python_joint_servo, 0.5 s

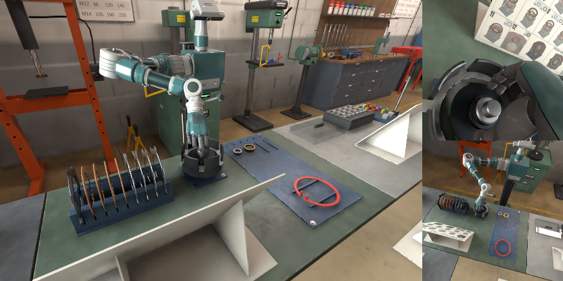R joints 115 63 -124 120 -123 67 -94, 524 -248 111, -1 3 -100, 94 -34 -2, 62, tips 15 8 124, 24 85 126, 7 86 126, -10 41 65, -22 40 58. Torso joints 696. Base. Camera 1120 -559 524, -75 44 -49, 50 87 2
arm.servo_j([2.010, 1.105, -2.159, 2.089, -2.141, 1.170, -1.649])
arm.gripper.move(0.062)
arm.move_thumb(0.015, 0.008, 0.124)
arm.move_index(0.024, 0.085, 0.126)
arm.move_middle(0.007, 0.086, 0.126)
arm.move_ring(-0.010, 0.041, 0.065)
arm.move_little(-0.022, 0.040, 0.058)
torso.move(0.696)
base.move(0.000, 0.000, 0.000)

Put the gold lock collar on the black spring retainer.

arm.servo_j([2.071, 1.115, -2.116, 2.088, -2.054, 1.223, -1.712])
arm.gripper.move(0.063)
arm.move_thumb(0.015, 0.008, 0.125)
arm.move_index(0.024, 0.086, 0.126)
arm.move_ring(-0.010, 0.040, 0.066)
arm.move_little(-0.021, 0.039, 0.060)
